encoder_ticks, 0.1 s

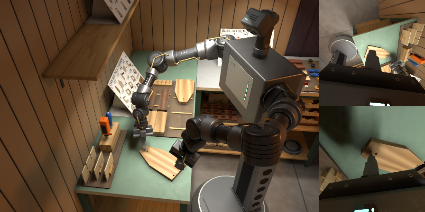R joints 75 24 -113 74 -39 6 -122, 571 -144 52, 6 38 -92, -99 13 -1, 0. L joints 117 41 -124 122 -51 1 30, 496 224 310, 20 -23 -95, 63 -72 31, 0. Torso joints 909. Base. Camera 744 920 1264, -19 -74 -65, -96 27 -3
2900,2322,765,2887,1600,2117,663,0,3380,2510,639,3432,1470,2057,2384,0,909,0,0,2048

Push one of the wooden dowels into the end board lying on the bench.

2901,2323,765,2891,1595,2115,667,0,3381,2508,640,3429,1470,2061,2384,0,908,0,0,2048
